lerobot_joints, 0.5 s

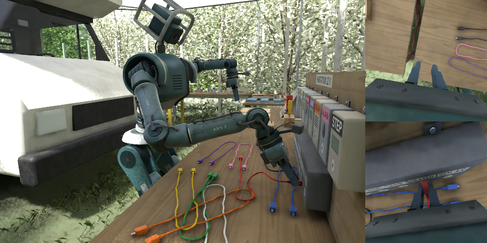R joints 34 39 -21 83 39 -73 13, 603 -376 65, 53 -1 -85, -2 -100 0, 14. L joints 27 101 -19 130 96 -80 35, 340 373 226, 20 -1 -98, -2 -100 0, 28. Torso joints 396. Base. Camera 528 -1120 368, -33 93 -18, 94 33 -2
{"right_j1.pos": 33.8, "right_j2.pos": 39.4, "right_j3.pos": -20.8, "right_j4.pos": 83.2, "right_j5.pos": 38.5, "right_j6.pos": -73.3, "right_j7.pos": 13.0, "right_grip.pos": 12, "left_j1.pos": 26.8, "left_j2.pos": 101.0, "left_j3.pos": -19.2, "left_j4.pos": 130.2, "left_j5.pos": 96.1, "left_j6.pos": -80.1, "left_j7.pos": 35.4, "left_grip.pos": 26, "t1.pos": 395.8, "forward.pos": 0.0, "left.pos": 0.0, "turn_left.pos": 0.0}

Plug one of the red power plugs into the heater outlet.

{"right_j1.pos": 34.3, "right_j2.pos": 39.2, "right_j3.pos": -21.0, "right_j4.pos": 82.7, "right_j5.pos": 38.5, "right_j6.pos": -73.7, "right_j7.pos": 12.8, "right_grip.pos": 25, "left_j1.pos": 26.8, "left_j2.pos": 101.0, "left_j3.pos": -19.2, "left_j4.pos": 130.3, "left_j5.pos": 96.1, "left_j6.pos": -80.1, "left_j7.pos": 35.4, "left_grip.pos": 26, "t1.pos": 395.9, "forward.pos": -0.4, "left.pos": 0.1, "turn_left.pos": 0.0}
